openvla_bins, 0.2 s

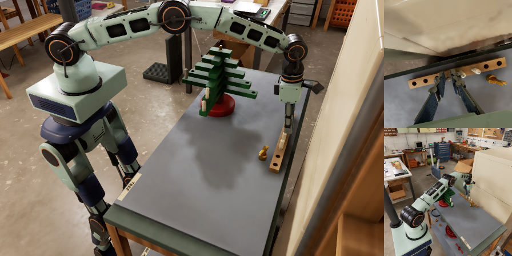R 336 -8 996, 14 79 59, -40 59 -70, 19. Base. Camera 707, -1 -77 -64

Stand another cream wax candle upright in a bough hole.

128 128 128 128 128 128 18 128 128 128
